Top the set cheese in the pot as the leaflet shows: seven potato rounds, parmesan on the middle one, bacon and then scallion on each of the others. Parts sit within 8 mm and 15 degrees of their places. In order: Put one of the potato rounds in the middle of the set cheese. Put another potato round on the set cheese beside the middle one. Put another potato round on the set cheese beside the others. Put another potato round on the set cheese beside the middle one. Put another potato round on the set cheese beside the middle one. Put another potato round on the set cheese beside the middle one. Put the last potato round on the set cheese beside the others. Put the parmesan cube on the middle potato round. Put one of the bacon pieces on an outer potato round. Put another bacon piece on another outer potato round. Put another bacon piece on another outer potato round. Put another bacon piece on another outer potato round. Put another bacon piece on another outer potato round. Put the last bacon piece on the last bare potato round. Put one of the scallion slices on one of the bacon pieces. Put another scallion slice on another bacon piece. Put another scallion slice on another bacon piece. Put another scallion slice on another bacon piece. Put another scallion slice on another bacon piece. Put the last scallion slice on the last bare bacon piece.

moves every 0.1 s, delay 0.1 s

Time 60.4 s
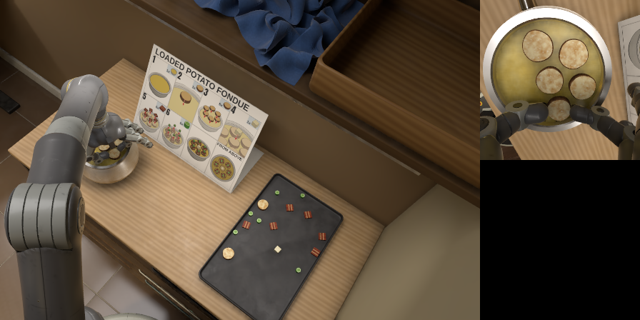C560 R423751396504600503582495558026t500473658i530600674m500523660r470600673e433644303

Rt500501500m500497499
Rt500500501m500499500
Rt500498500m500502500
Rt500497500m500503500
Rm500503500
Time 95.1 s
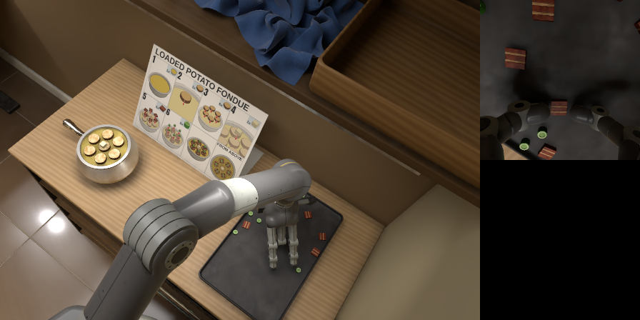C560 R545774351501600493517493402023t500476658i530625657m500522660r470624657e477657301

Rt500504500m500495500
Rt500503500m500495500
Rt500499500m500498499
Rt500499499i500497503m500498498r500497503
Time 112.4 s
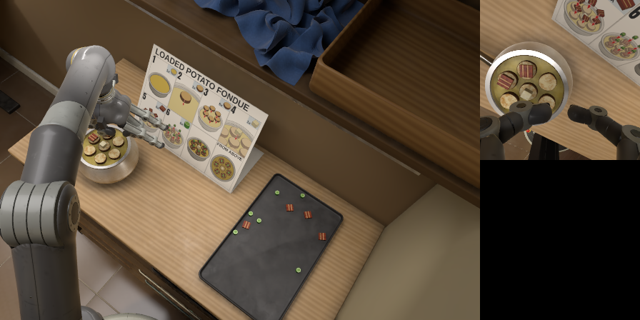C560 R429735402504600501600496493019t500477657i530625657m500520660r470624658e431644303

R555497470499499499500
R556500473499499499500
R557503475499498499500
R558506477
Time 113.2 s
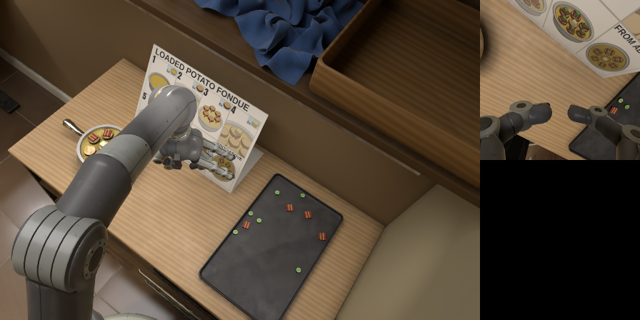C560 R481736377507600500600493499019t500477658i530625657m500520660r470624657e447635288

R559513486500499499500
R559515488500498499500
R559517490
R559518492500499499500
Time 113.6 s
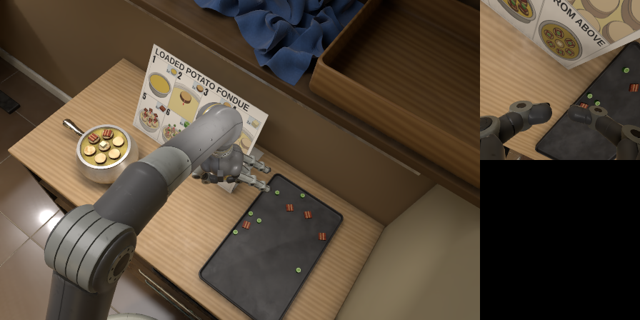C560 R504741371507600500600493501019t500477658i530625657m500520660r470624657e457638290

R559519493500498499500
R559521495501498499500
R558523497501499499500
R555525499501499499500
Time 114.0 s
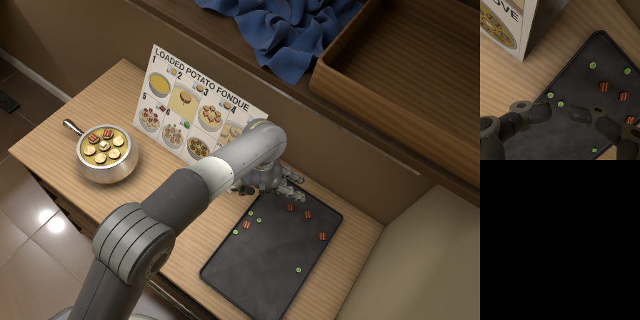C560 R531749367508600499600492504019t500477658i530625657m500520660r470624657e470647295

R548526501501498498500
R538526501
R524522502
R512516502501499499500
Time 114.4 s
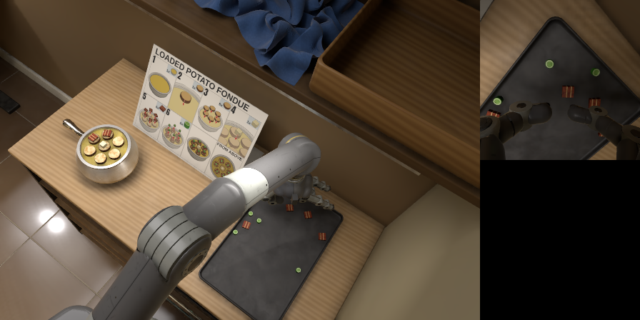C560 R556762366508600500599492506019t500477658i530625657m500520660r470625657e484661300

R504508501
hold
hold
hold
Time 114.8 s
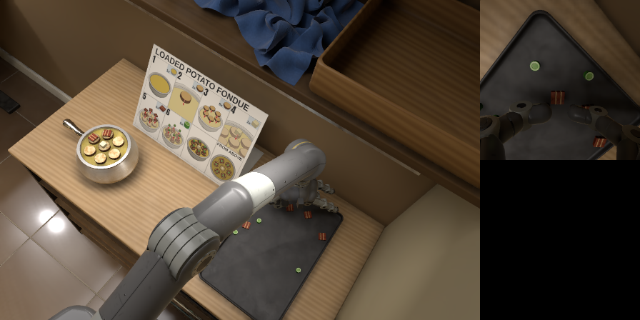C560 R559766366509600501599491507019t500477658i530625657m500520660r470625657e486664301

R500506501t500498500m500503500
R500513501
R500515500
R500514500
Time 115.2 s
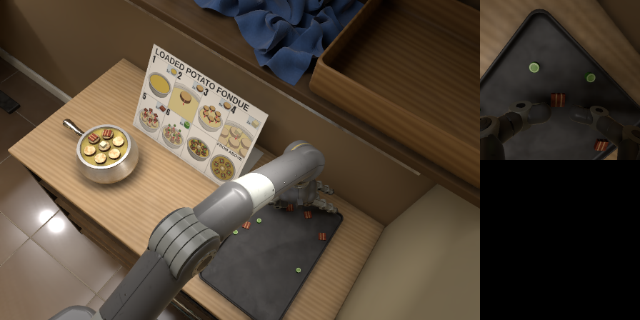C560 R559768367509600501599491507021t500477658i530625657m500521660r470625657e487665301

R500510500t500499500
R500506500
hold
hold
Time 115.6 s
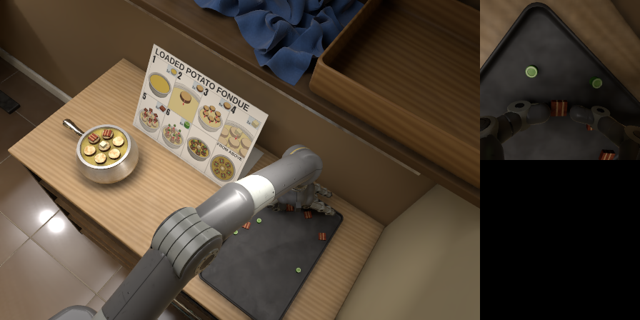C560 R559774367509600501599491507024t500475657i530625657m500523660r470625657e487667302

hold
Rt500505500m500495500
hold
Rm500495500
Rt500503500m500495500
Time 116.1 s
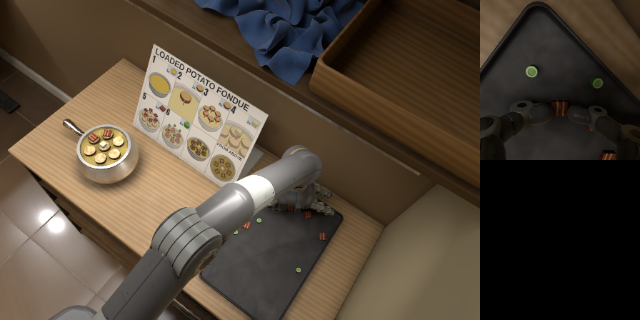C560 R559774367509600501599491507018t500478657i530625657m500520660r470625657e487667302

Rt500503500m500495500
Rt500499500i500499501m500499499r500499501
R500500500i500497503m500499498r500496504
R500498500i500496504r500494505
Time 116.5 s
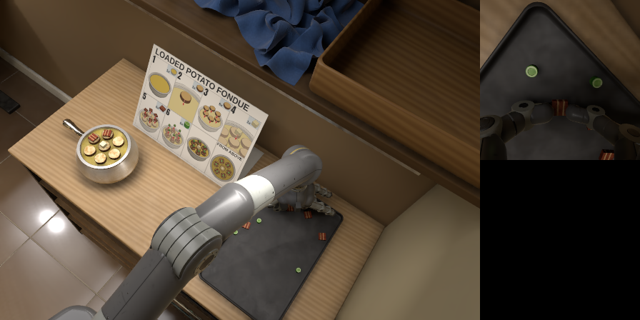C560 R559774367509600501599491507015t500480658i530624657m500517660r470624657e487667302

R498492499t500501499m500497499r500494505
R496485499r500497502
R489477499r500497502
R478470498i500499501
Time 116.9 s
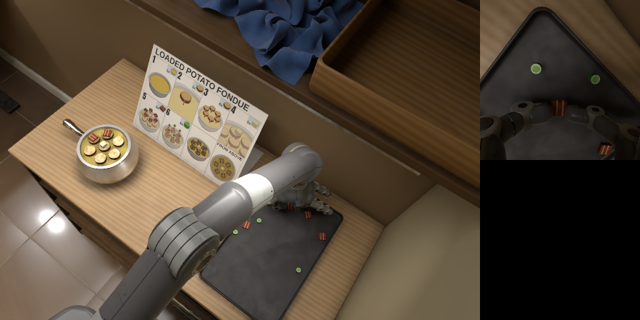C560 R558769366509600501599490507015t500479658i530621661m500517660r470618662e486665301

R466465498
R457464498r500499501
R451467499
R447470500
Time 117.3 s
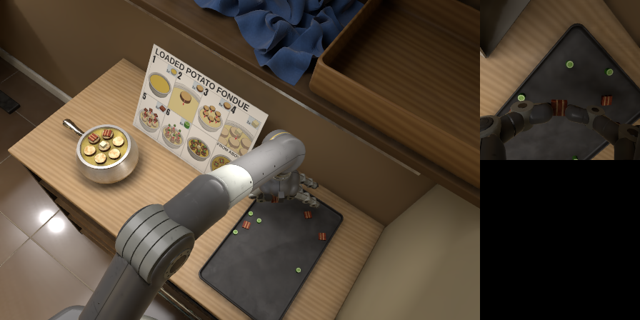C560 R542754366510599502599490507015t500479658i530620661m500517660r470616664e476652296

R445474502
R444476504
R444479505
R443481507
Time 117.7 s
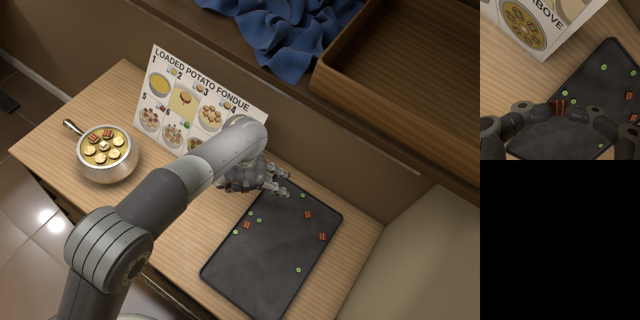C560 R518742367510599502599490507015t500479658i530620661m500517660r470616664e461640290

R442483509499495501500
R443485511499486500500
R443487512499478500500
R443489514499470501500
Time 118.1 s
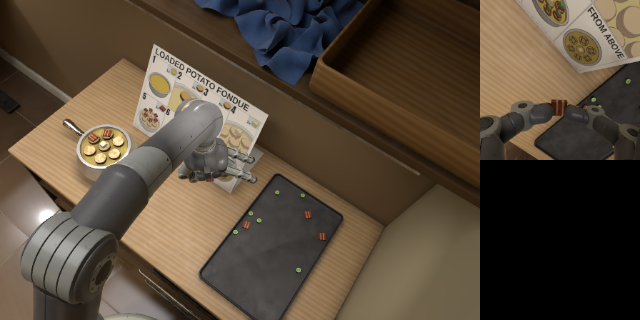C560 R492735372510599503597489521015t500479658i530620661m500517660r470616664e450633285

R443491516499466501500
R444493518500465501500
R444494520500465501500
R445497522500465500500
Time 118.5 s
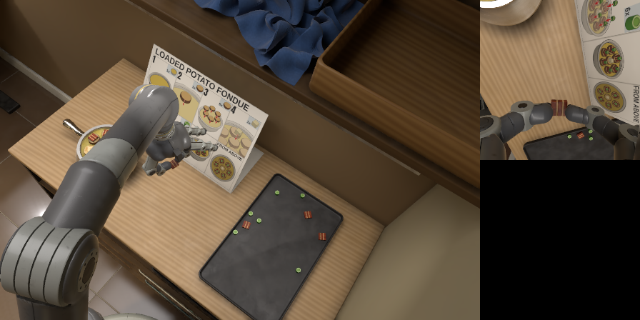C560 R467731380507600507574490567015t500479658i530620661m500517660r470616664e445631283

R446501524500465500500
R447503526500465501500
R450506529500465501500
R452511531500466501500
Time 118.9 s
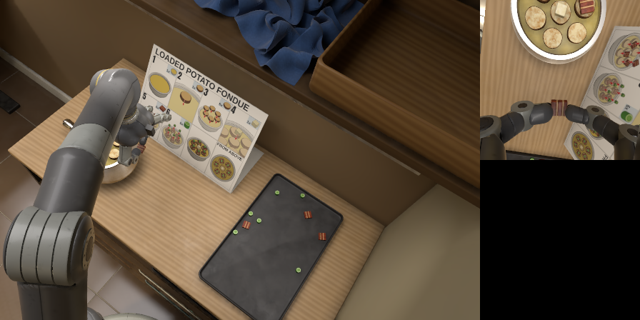C560 R446731390504600509534491594015t500479658i530620661m500517660r470616664e442634289

R457516530500466501500
R466519527501465501500
R478519520501469500500
R489517512501477500500
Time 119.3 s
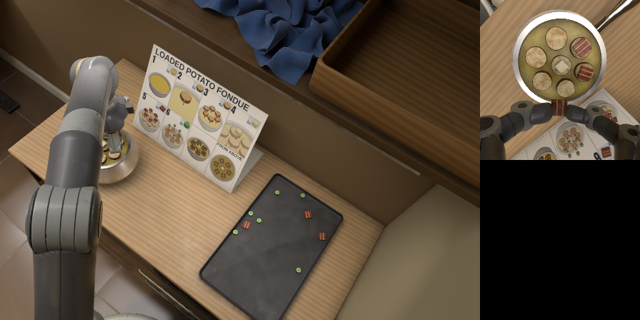C560 R425739404498600508475491596015t500479658i530620661m500517660r470616664e441644302

R496512505501486501500
R500505501501494501500
hold
hold
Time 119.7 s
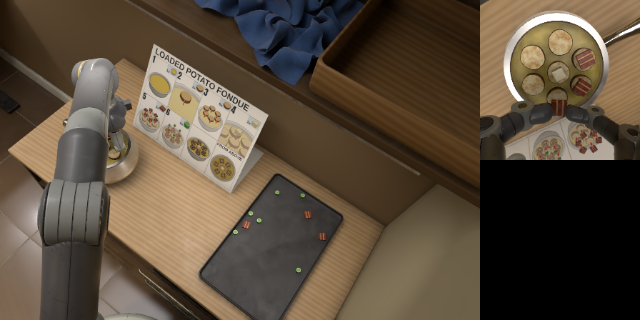C560 R424743406496600508457491590015t500479658i530620661m500517660r470616664e442648307

hold
R501505500
R501510500
R501512501
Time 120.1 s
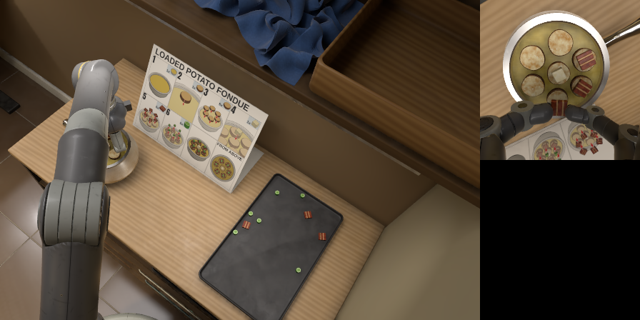C560 R424744406496600509458490590015t500479658i530620661m500517660r470616664e443648307

R501511500
R500508500
R500504500
hold
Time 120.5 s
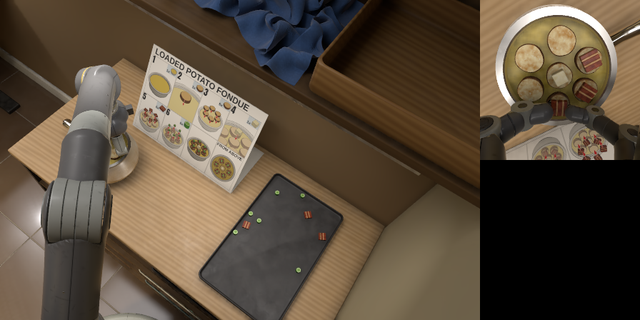C560 R424749407496600509458490590015t500479658i530620661m500517660r470616664e443649308

hold
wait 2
Rt500501500
Rm500499500
Rt500499500m500501500
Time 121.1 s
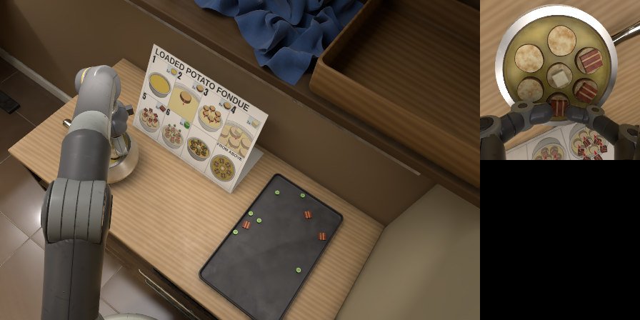C560 R424749407496600509458490590015t500479658i530620661m500517660r470616664e443649308

R500501500t500498500m500502500
Rt500497500m500503500
Rt500498500i500501499m500503500r500502499
R500498499i500502498r500504497
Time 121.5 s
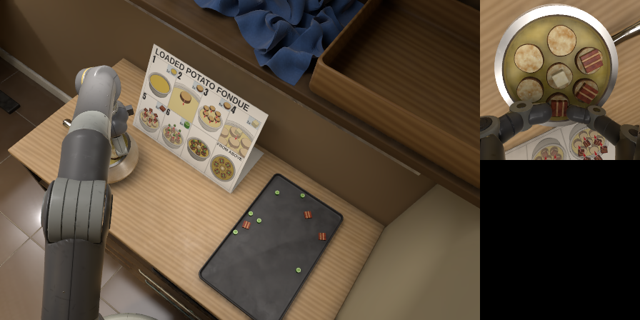C560 R424749407496600509458490590019t500477658i530620661m500519660r470616664e443649308

R500490497t500501500i500503497r500505496
R499481492500501500500i500505496r500504496
R498473480500505500500
R499467469500510500500r500505496
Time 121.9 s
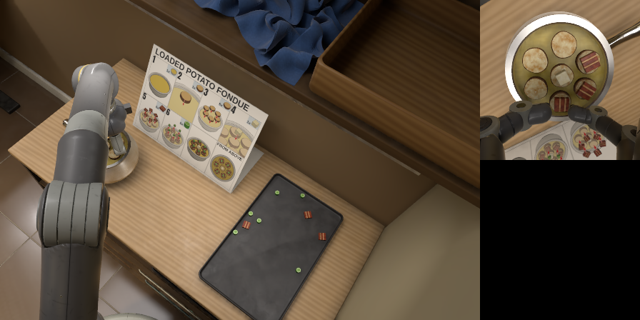C560 R424745405496600509458490590020t500477658i530619662m500520660r470619662e443647306

R500465457500515500500i500504496
R502468450500518500500
R505471445500519500500i500504497r500505496
R509474443500519500500i500503497
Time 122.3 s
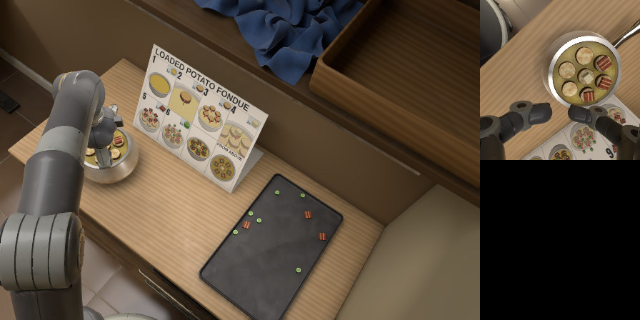C560 R423729384498599511482489598019t500478658i530621660m500520660r470622660e440633287

R514478444499519500500i500503497
R519482444499520500500
R526487446499520500500
R533491448499520500500
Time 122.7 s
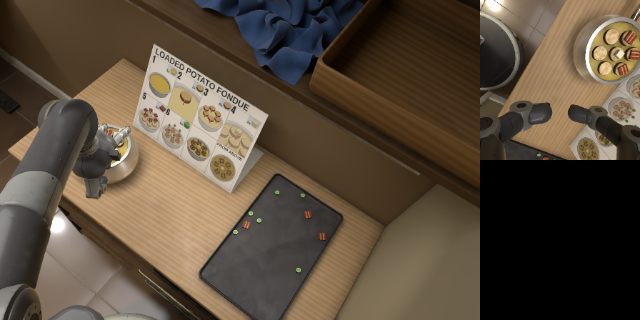C560 R429721363501599513508487599019t500478658i530624657m500520660r470625657e434623260

R540497455499519500500
R547503462498519500500
R553508470498516500500
R557513478499511500500
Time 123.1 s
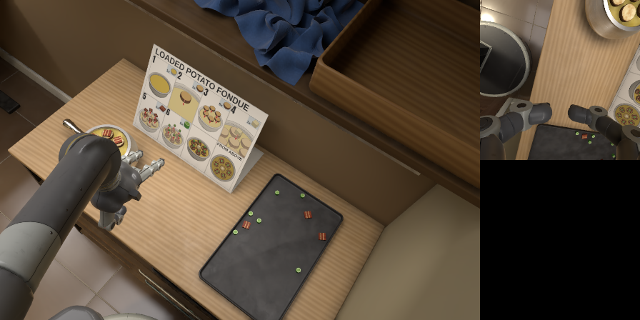C560 R446719342504599512536487592019t500478658i530624657m500520660r470625657e429621240

R558517487499506500500
R558521495
R558524501
R557525505
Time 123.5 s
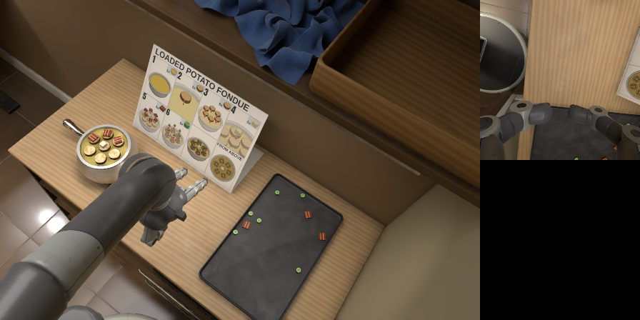C560 R474728335504599511546488588019t500478658i530624657m500520660r470625657e432621243

R555526510
R553528513
R552531516
R551532518
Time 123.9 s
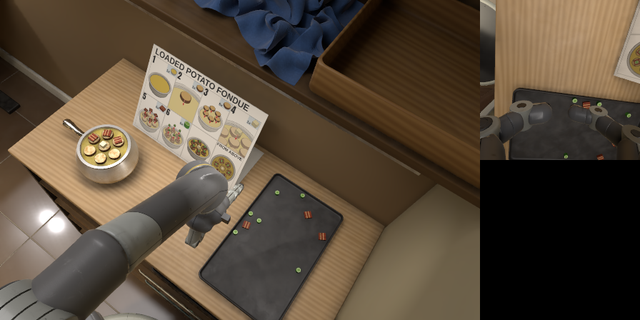C560 R498740339504599510546489588019t500478658i530624657m500520660r470625657e444623259

R548534520
R545536521
R537536519
R528534515
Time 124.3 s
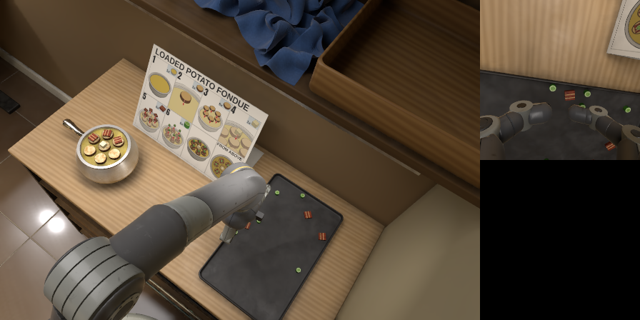C560 R517753346504599510546489588019t500478658i530624657m500520660r470625657e460632275

R516527510
R507519505
R502509503
hold
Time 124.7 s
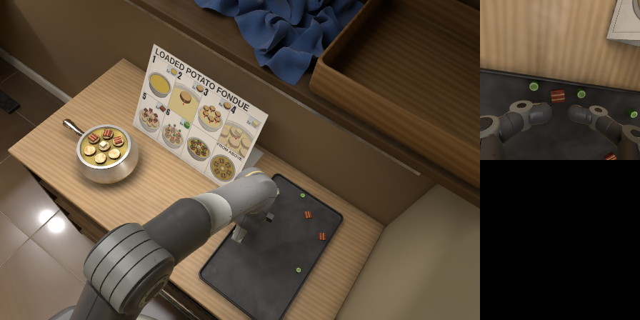C560 R525766351505599510546489588019t500478658i530624657m500520660r470625657e469639283

hold
R500500500
R500501500t500497500m500502500
R500507500
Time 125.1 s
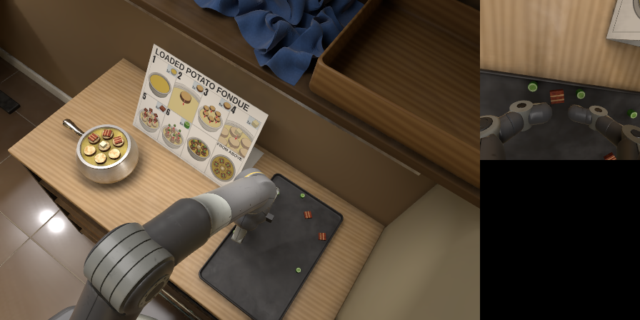C560 R525766351505599511546488588019t500478658i530624657m500520660r470625657e469639283

R500512500m500502500
R500514500
R500513500
R500510500
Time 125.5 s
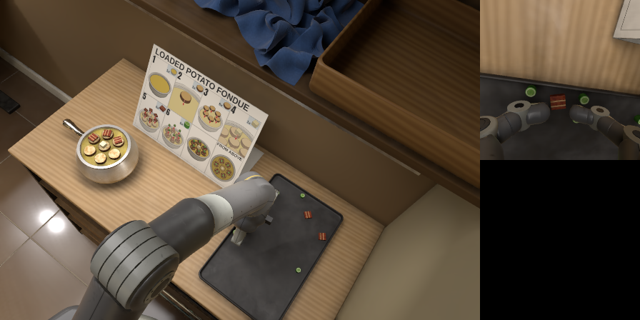C560 R525771351505599510546488588024t500475658i530624657m500522660r470625657e471641285

R500506500
hold
R500501500
hold
R500500500
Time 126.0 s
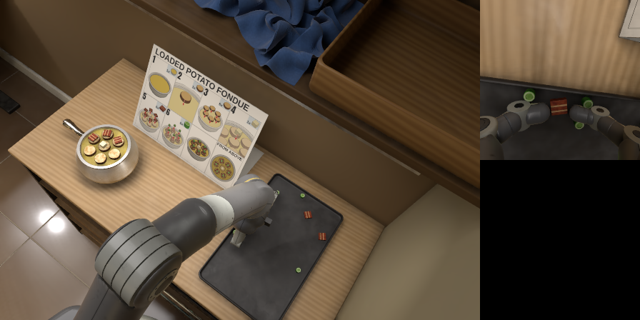C560 R525774351505599511546488588024t500475658i530624657m500522660r470625657e472642286

Rt500503500m500498500
Rt500506500m500495500
Rm500495500
Rm500495500
Rt500503500m500495500
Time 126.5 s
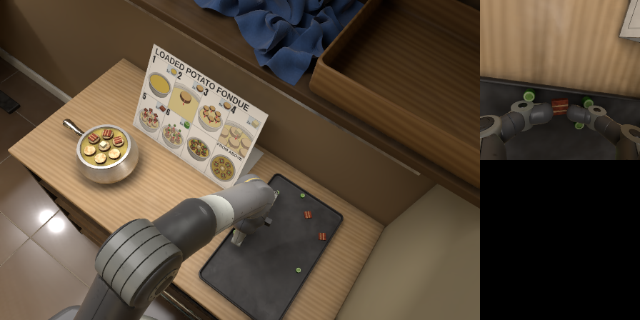C560 R525774351505599511546488588016t500479658i530624657m500519660r470625657e472642286

Rt500499500i500499501m500498499r500498502
Rt500499499i500496504r500496504
R500499500i500494505
R500497500t500501499m500497499r500497503
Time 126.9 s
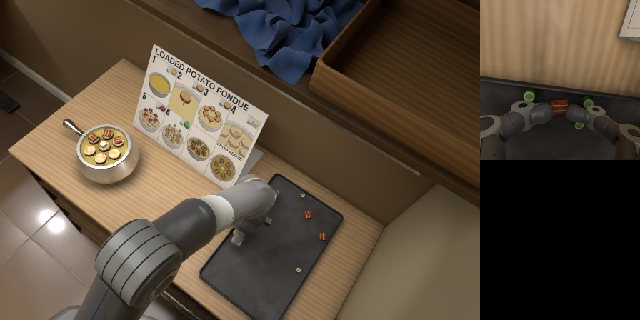C560 R525774351505599511546488588015t500479658i530623659m500517660r470623659e472642286

R500490499
R500482498i500497502r500498501
R498471494
R496460489i500498502
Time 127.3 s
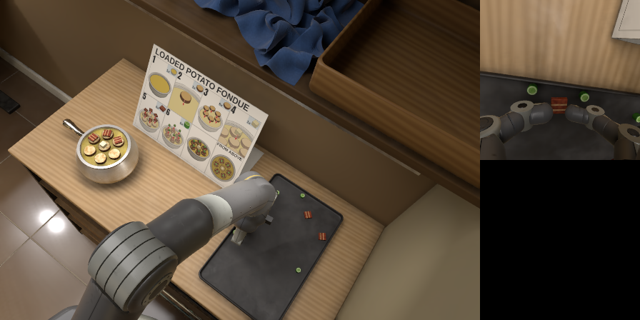C560 R525769351505599511546488588015t500479658i530618663m500517660r470619662e470640284

R485454489
R471454494500500500500
R459461504
R451469514
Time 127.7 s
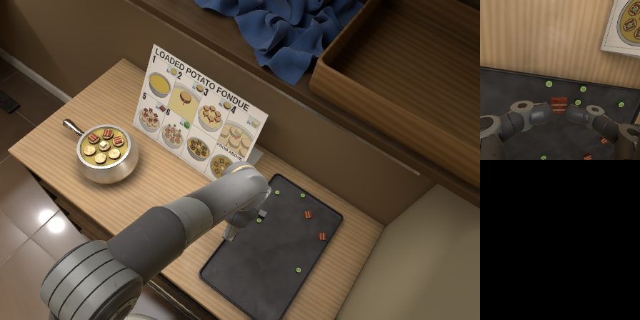C560 R516748347506599512546487588015t500479658i530616664m500517660r470614666e460631274

R447478521i500501499
R446484526
R447488528
R447490529i500499501
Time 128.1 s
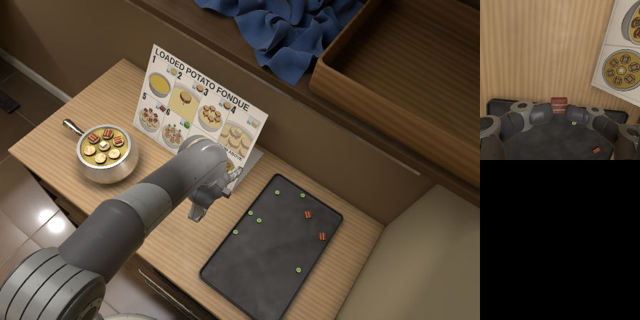C560 R493739357506599511546487588015t500479658i530617664m500517660r470614666e449627270

R447492530500493500500
R447494530500483500500
R447496530501474501500i500501499
R448497530502468501500
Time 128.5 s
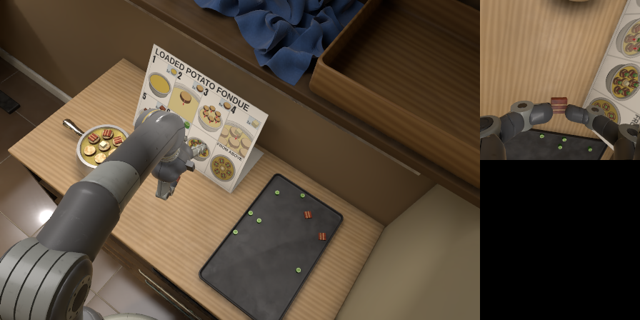C560 R469736371504599512530487595015t500479658i530616665m500517660r470614666e445628274

R448498530502465500500
R447500529502463500500i500499500m500498499
R447503529502463501500
R447505528501464501500
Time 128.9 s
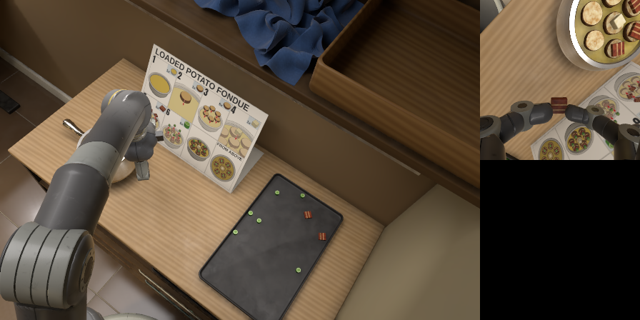C560 R446735385497599514476485596015t500479658i530616664m500517660r470614666e444631281

R452509524501464501500
R459513520502464502500
R473514514502470502500
R486514507501478501500
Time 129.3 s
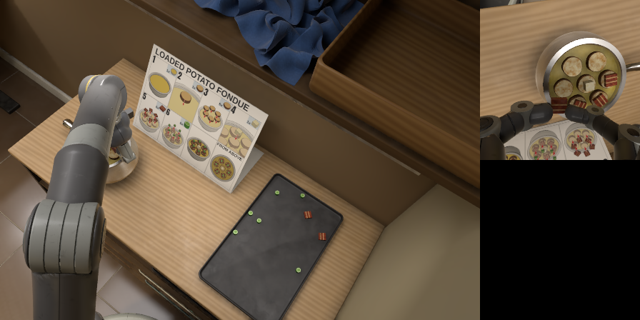C560 R427739394489599512433484573015t500479658i530615664m500517660r470614666e445638293

R494510502501487501500
hold
hold
R501500500
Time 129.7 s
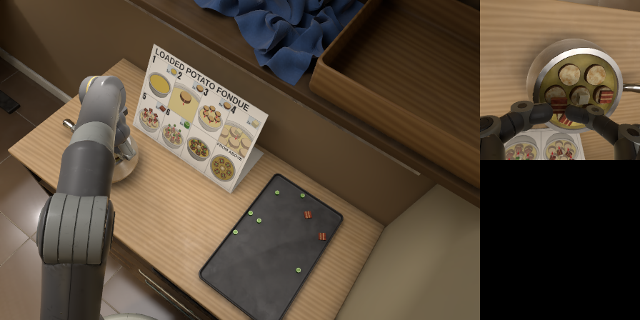C560 R423743396486599510419483556015t500479658i530615664m500517660r470614666e447641298

hold
hold
R501505500
R501510500
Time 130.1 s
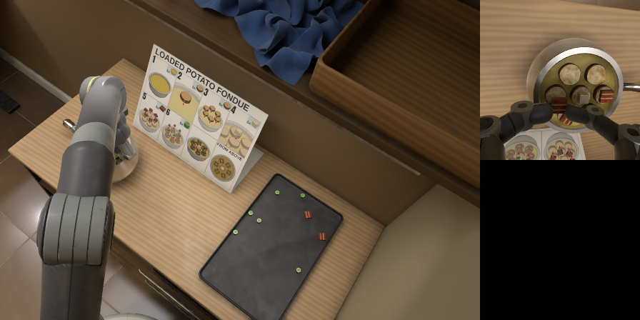C560 R423744396486598510419482556015t500479658i530615664m500517660r470614666e447641297

R501512500
R501510500
R500508500
R500505500
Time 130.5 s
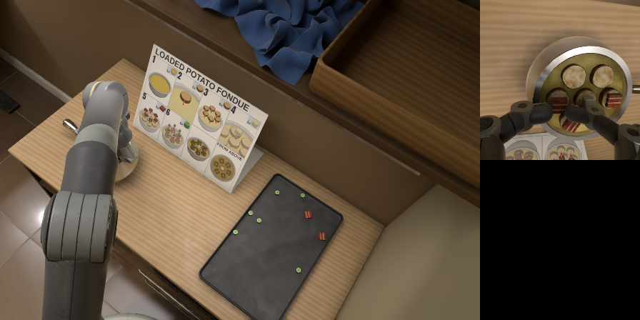C560 R424748396486598510419483556015t500479658i530615664m500517660r470614666e448642299

R500502500
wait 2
Rt500501500m500499499r500503498
Rt500499500m500500501r500501500
Rt500498500m500502500
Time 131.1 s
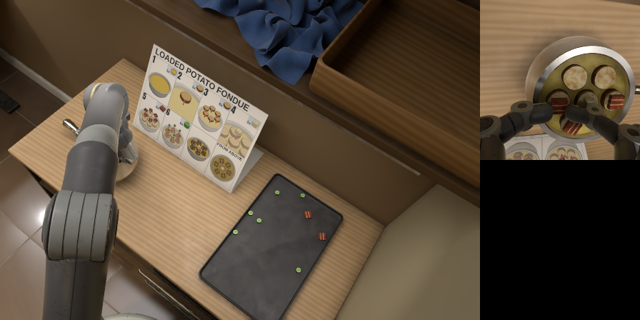C560 R424749396486598510419483556015t500479657i530615664m500517660r470614666e448642300

Rt500497500m500503500
Rm500503500r500499501
Rt500499500i500505497r500506496
R500495498t500501500i500507495r500508494
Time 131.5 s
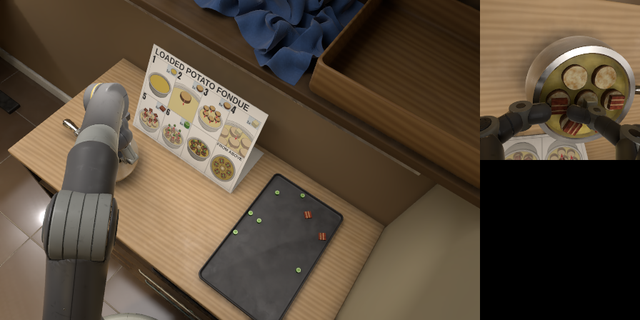C560 R424749396486598510419483556019t500477658i530615664m500519660r470614666e448642300

R501486495i500506495r500507494
R505479486500503500500i500503497r500506495
R512476473499510500500i500505496
R520478460499517499500i500505496
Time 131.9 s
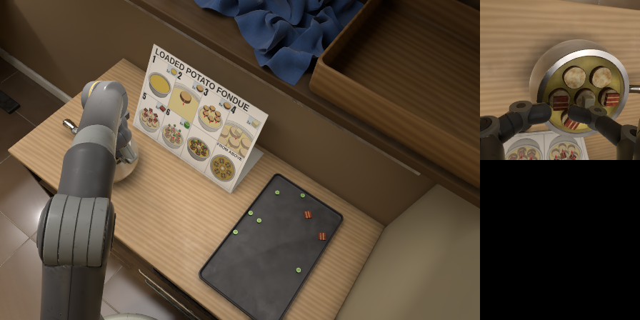C560 R424744393486598511420482558019t500477657i530619662m500520661r470622659e448639295

R528484453499522499500i500505496r500501499
R535491451499525500500r500501499
R541497454498526500500
R546501459498526499500
